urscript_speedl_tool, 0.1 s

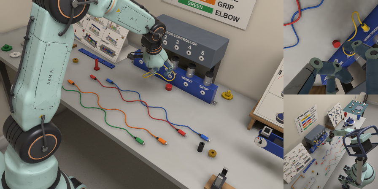R 113 609 874, 20 93 31, 49 -37 79, 49, tips 0 27 103, 31 18 147, -31 18 146. Base. Camera 729, 5 64 77, 100 -8 0

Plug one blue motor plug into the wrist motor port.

speedl(in_tool([-0.052, 0.003, 0.178, -0.23, 0.01, -0.05]), a=5)
rq_move(166)
set_thumb([0.000, -0.005, -0.012])
set_index([0.000, 0.000, 0.000])
set_middle([0.000, 0.000, 0.000])
set_base([0.000, 0.000, 0.00])
